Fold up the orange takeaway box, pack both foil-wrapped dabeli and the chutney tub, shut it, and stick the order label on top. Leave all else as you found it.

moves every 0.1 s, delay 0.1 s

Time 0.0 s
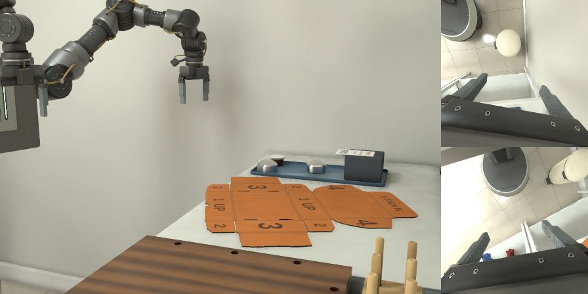C512 R376549555500600500565500576110e340468503 L477556704500600500565500576110e414475697

hold
R500498500 L500498500
R500494500e500494500 L500493500e500494500
R499488500e500487500 L500487500e500487500
R499482500e500481500 L500481500e500481500
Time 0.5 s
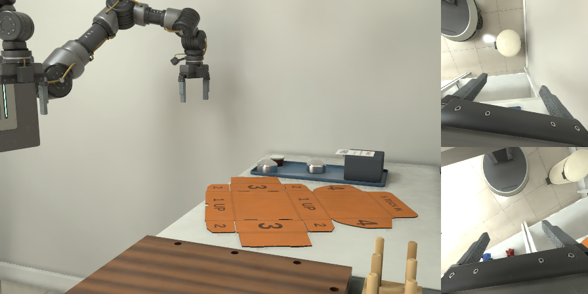C512 R376547555500600500565500576110e340467503 L477554704500600500565500576110e414474697

R499477499e499478500 L499477500e500478499
R500474499e498477500 L499474500e499476498
R500475500e498477501 L500475499e500477498
R500478500e499479501 L500478499e500479500
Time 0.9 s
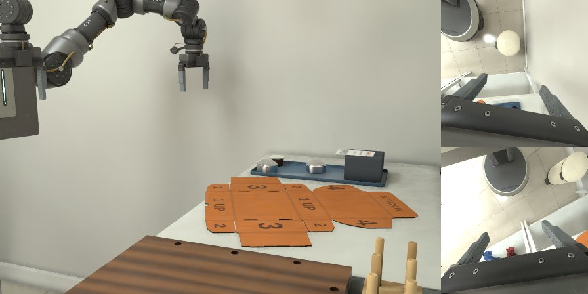C512 R376536555500600500565500576110e339455503 L477542704500600500565500576110e413462696

R500481500e501481500 L500481500e500481501
R500481500e501481499 L500481500e500481501
R500480500e500480500 L500480500e500480500
R500480500e500480500 L499480500e500480500
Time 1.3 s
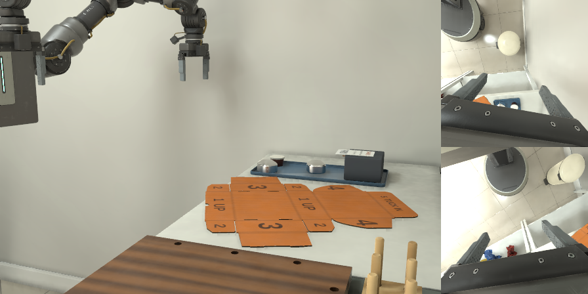C512 R376528555500600500565500576110e339448503 L477534704500600500565500576110e413456697

R499480499e500480500 L499479500e500480500
R499480499e500480500 L500480500e500480501
R500479500e500479500 L500480500e500480500
R500480500e500480500 L500480500e500480500
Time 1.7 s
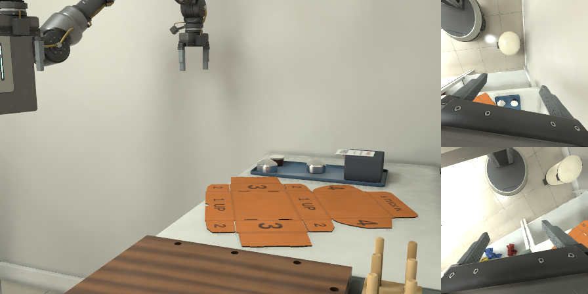C512 R376518555500600500565500576110e339437503 L477524704500600500565500576110e413445697

R500481500e500481500 L500480499e500480500
R500481500e500481500 L499480499e500480500
R500483500e501482500 L499483500e500482501
R499488500e504485499 L500488500e501485504
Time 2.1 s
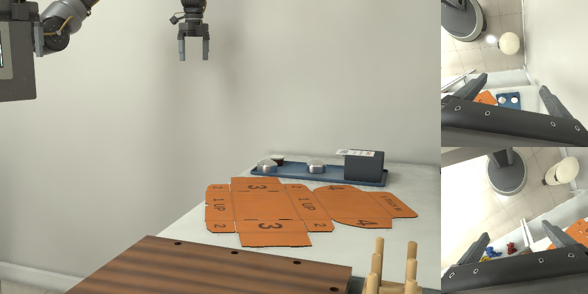C512 R376510555500600500565500576110e340429503 L477516704500600500565500576110e413436697

R499494500 L500494500
R500499500
hold
hold
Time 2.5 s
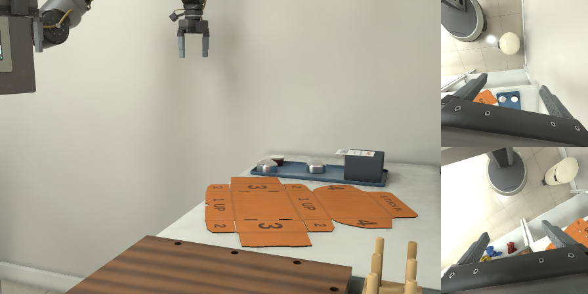C512 R376508555500600500565500576110e340427503 L477515704500600500565500576110e414434697

hold
hold
L499501500
L498506499499500501500
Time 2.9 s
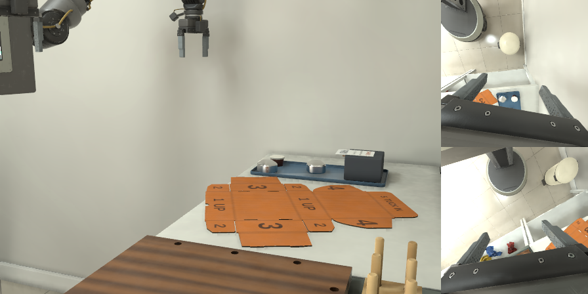C512 R376508555500600500565500576110e340427503 L477515704500600500565500576110e414434697

L494514498498501502500
L491523497496501503500
L488532495495501505500
L485539491494503506500e504527519
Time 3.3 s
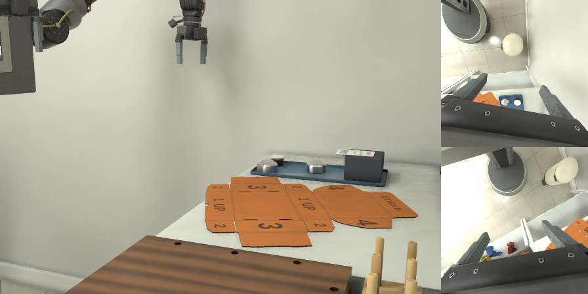C512 R376508555500600500565500576110e340427503 L474522703496600496566506575110e414438701

L482546484492504507500e504533521
L480550476491506507500e506538520
L477554467491508508500e509544518
L476554457490510508500e513548514
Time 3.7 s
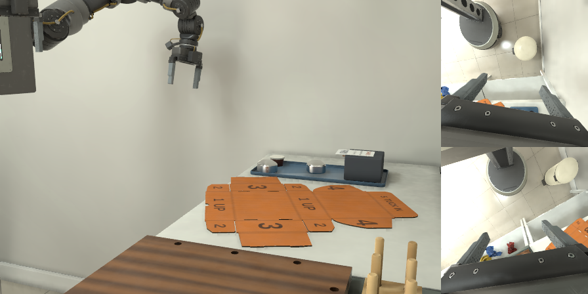C512 R376508555500600500565500576110e340427503 L464546692483597483571524566110e417457711

L475553447489513508500e516551509
L474550438489516507500e520554503
L472545429488519506500e523555496
L471537421488522505500e529554486
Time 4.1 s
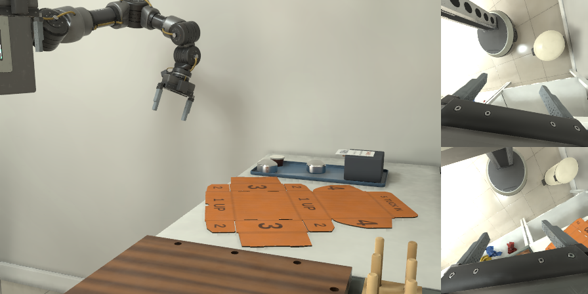C512 R376508555500600500565500576110e340427503 L454566670470592474579539547110e423474713

L470527418489524503500e532550477
L469518416489527500500e534546469
L468510419490528498500e535538460
L469503427492526496500e535527454
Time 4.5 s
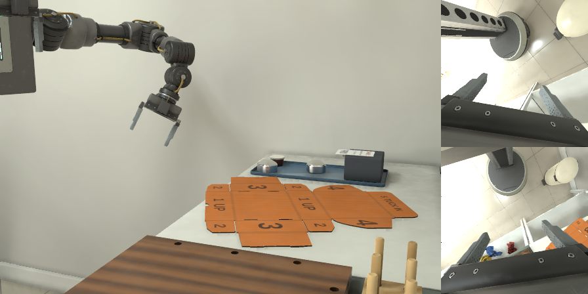C512 R376508555500600500565500576110e340427503 L439578630456586475589546501110e440500698

L472499440496520495500e531515454
L477498452500515494500e528507453
L481496461502512492500e525497454
L484494468503510491500e522488455
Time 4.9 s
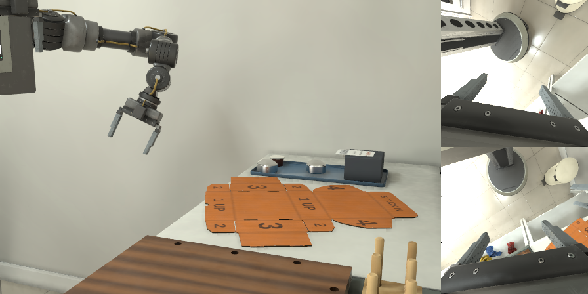C512 R376508555500600500565500576110e340427503 L428577607459590485590537477110e453504677

L488492474503509490500e519483456
L492491479503509489500e515481459
L495490484502508488500e513477462
Re500498500 L498490488502507488500e509474464
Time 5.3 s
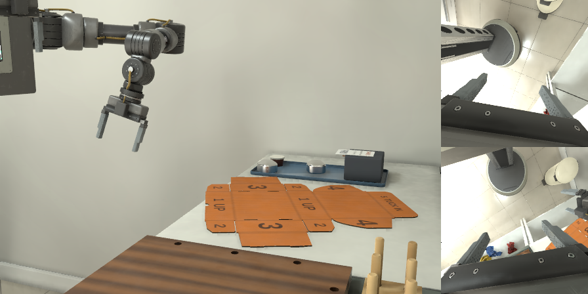C512 R376508555500600500565500576110e340427503 L424573598473596493591523466110e460495659

L500490492502506488500e505472467
L502491495503506489500e504475470
L504490496502505490500e501474474
L504491498502503491500e500477479
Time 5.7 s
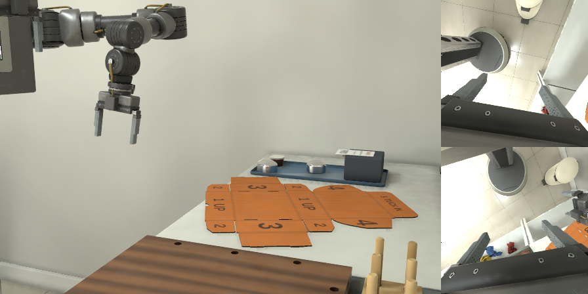C512 R376508555500600500565500576110e340427503 L425570595488599498591510459110e461486649

L504492500501502492500e498481483
L504494500501502494500e499486488
L503496500501502496500e499490491
L502498500e499494495
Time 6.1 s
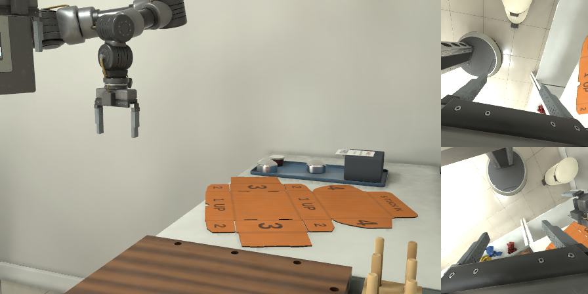C512 R376508555500600500565500576110e340427503 L427566595499600500590500456110e461477640

hold
hold
hold
B502500504
B509500515
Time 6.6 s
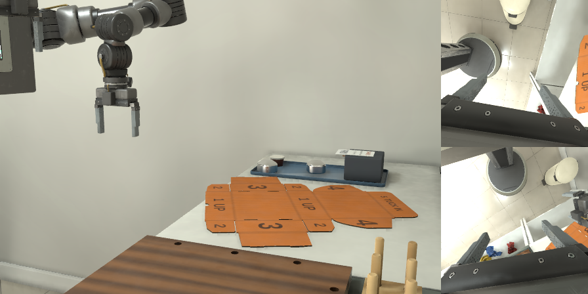C512 R376508555500600500565500576110e340427503 L427566595500600500590500456110e461476640

B518500531
L502501500 B527501546
R505501500 B534502558
L503501501 B539502565
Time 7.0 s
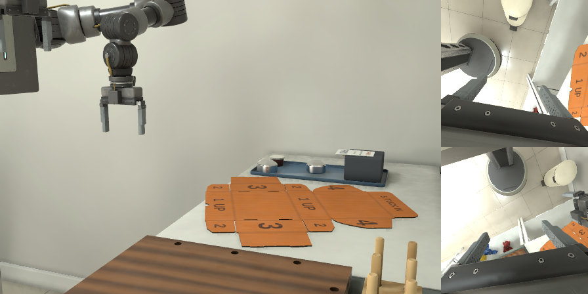C512 R387508556500600500557500582110e362427501 L433566602500600500594500466110e463476653

B540502567
B540503568
B537502565
B532502554
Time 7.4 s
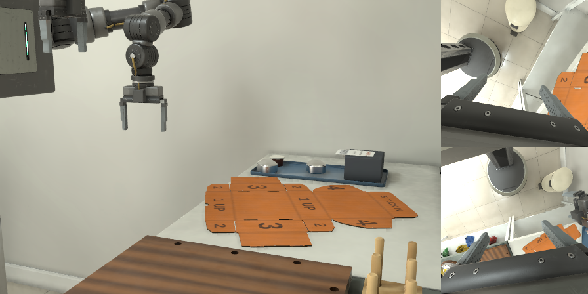C512 R409508563500600500538500592110e395427504 L446566617500600500599501486110e463476673

B525501542
B517501527
R497499499 B508501512
R496499498 L497498498 B507500503
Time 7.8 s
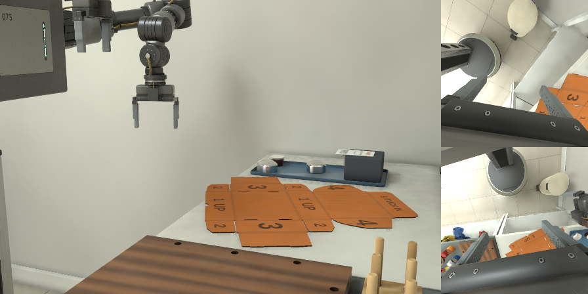C512 R422508569499600500528500596110e410427507 L451567626499600500600501497110e462476682

B516500501
B530501503
L506503499 B542501505
B552500503
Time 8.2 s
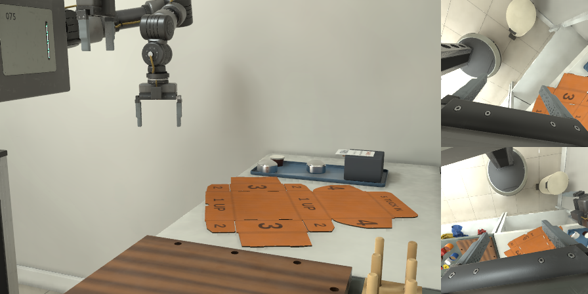C512 R428508567501600500527500596110e422426504 L457565625500600500600500498110e472476680

B558500504
B561501507
B562501508
B559500505
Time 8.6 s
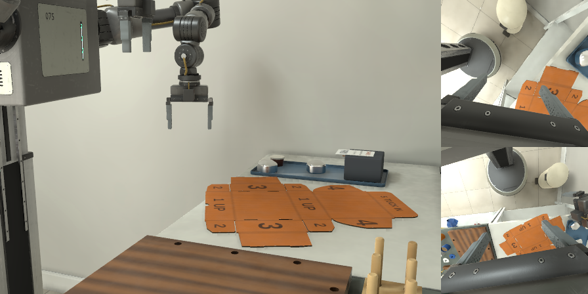C512 R451508562500600500525500597110e442427500 L480566620499600500600501500110e490476676

B553500504
B545500506
B534500505
L496498501500500499500 B522500503
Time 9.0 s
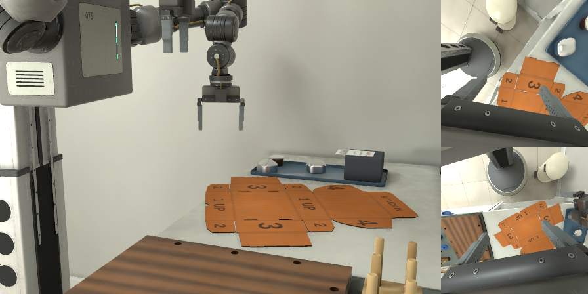C512 R477509557499600500524500597110e469427495 L504567616499600500600501502110e514476672

B509500501
hold
hold
hold
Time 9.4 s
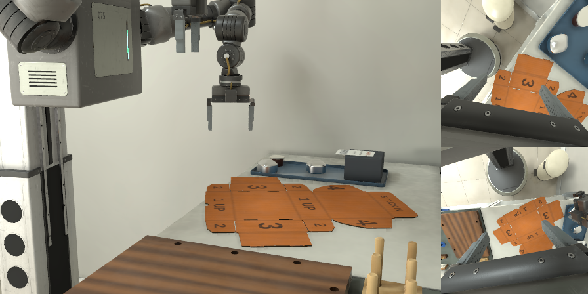C512 R480508556500600500524500597110e472427494 L507566615500600500600500502110e516476671

hold
hold
R493502484501508499460 L502502497500500500460
R486504468502517498460 L502503494500500501460e503497492
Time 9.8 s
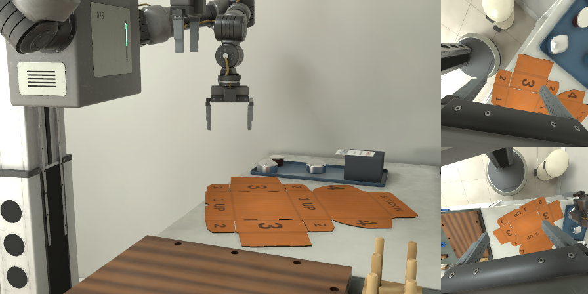C512 R480508556500600500525500597110e471427491 L507566616500600500600500502110e516477671

R489513463501527498460 L503503490500500501460e504494489
R495522467500536499460 L505504488500500501460e505496488
R499527477499540500460 L508506489500499501460
R500529486498542500460 L508508491500499501460
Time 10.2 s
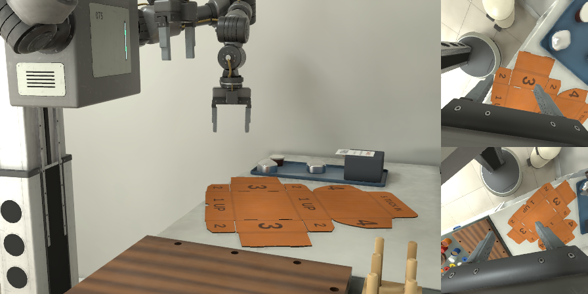C512 R475515541503600501564497576071e474432480 L509568611498600500600502502070e519475666

R498530492497542501460 L508508491500500501460
R496530494497542502460e514516509 L507507490500500501460
R495530494496543502465 L506506489500500500466
R494530495495545502500 L507507488
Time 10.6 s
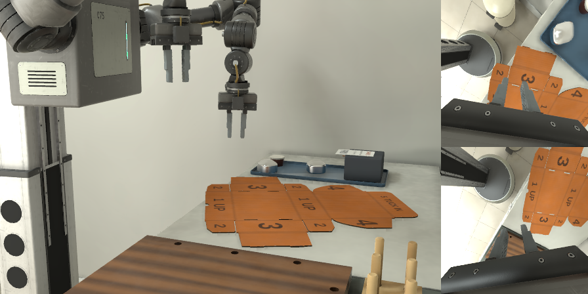C512 R475529538499600495597502523014e480440483 L512572607497600500600503503013e521478661

R494530498495545501500 L508508488
R496531500494546501500 L508508489500499501500
R497531500494546501500e514523512 L507507490
R498530500494546500500 L507507490
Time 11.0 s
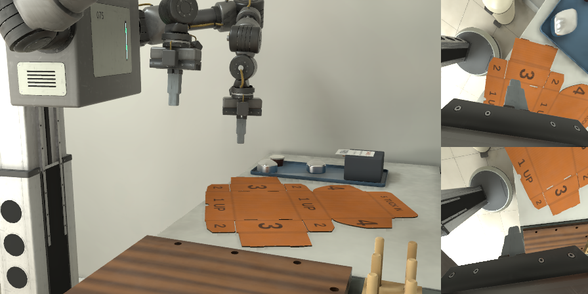C512 R472541537493599490593503463000e486448487 L515575602496600501600504503000e523480657

R500529501493547500500 L507507489
R503529502492547499500 L507507489
R508529502492547498500 L508508490
R513529503492546497500 L508508490
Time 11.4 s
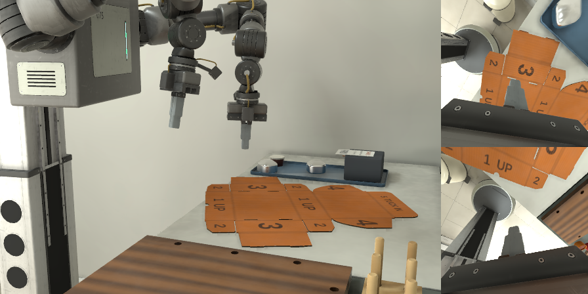C512 R473555537484598487539495408000e493463491 L519578597496600501600504503000e525483651

R518530503493546496500 L507507490500500499500
R523530503493546495500 L507507490
R530530503494547494500e505525499 L507508490
R537529502495546492500 L507508489
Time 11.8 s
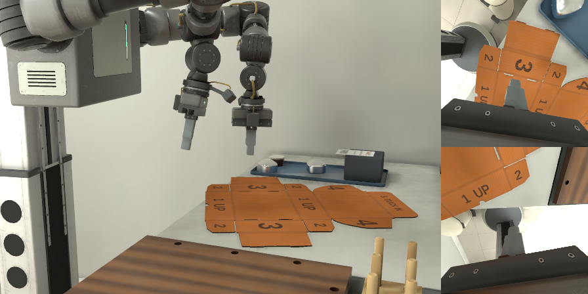C512 R482569539480597489470483406000e496475491 L522582593497600501600503503000e526486646

R546529501496546491500 L508508489499500499500
R553528500497546491500 L508507489
R556524497498541491500 L508507490500501499500
R556520494500535491500 L507507490
